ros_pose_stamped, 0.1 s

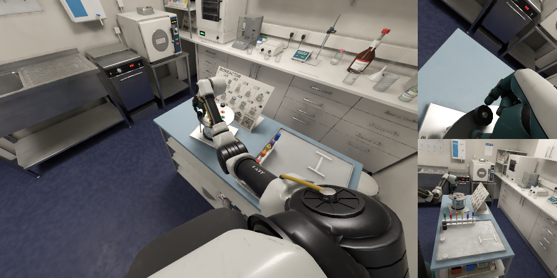R 645 -250 180, 0 0 -100, 94 33 0, 25, tips 15 19 124, 15 75 126, 6 43 74, -10 40 66, -21 39 60. Base. Head -25 50. Camera 63 -36 688, 58 -27 -77, -42 -91 0
pose: {position: {x: 0.6447, y: -0.2502, z: 0.1803}, orientation: {x: 0.579, y: 0.815, z: -0.002, w: 0.000}}
gripper: {position: 0.0253}
thumb: {thumb_x: 0.0145, thumb_y: 0.0189, thumb_z: 0.1242}
index: {index_x: 0.0150, index_y: 0.0750, index_z: 0.1256}
middle: {middle_x: 0.0065, middle_y: 0.0434, middle_z: 0.0742}
ring: {ring_x: -0.0099, ring_y: 0.0399, ring_z: 0.0661}
little: {little_x: -0.0211, little_y: 0.0387, little_z: 0.0600}
base: {forward: 0.0000, left: 0.0000, turn_left: 0.000}
head: {pan: -0.437, tilt: 0.871}

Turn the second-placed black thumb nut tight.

pose: {position: {x: 0.6447, y: -0.2502, z: 0.1805}, orientation: {x: 0.579, y: 0.815, z: -0.002, w: 0.000}}
gripper: {position: 0.0174}
thumb: {thumb_x: 0.0145, thumb_y: 0.0238, thumb_z: 0.1242}
index: {index_x: 0.0150, index_y: 0.0692, index_z: 0.1256}
middle: {middle_x: 0.0064, middle_y: 0.0434, middle_z: 0.0743}
ring: {ring_x: -0.0100, ring_y: 0.0408, ring_z: 0.0653}
little: {little_x: -0.0208, little_y: 0.0386, little_z: 0.0600}
head: {pan: -0.435, tilt: 0.872}
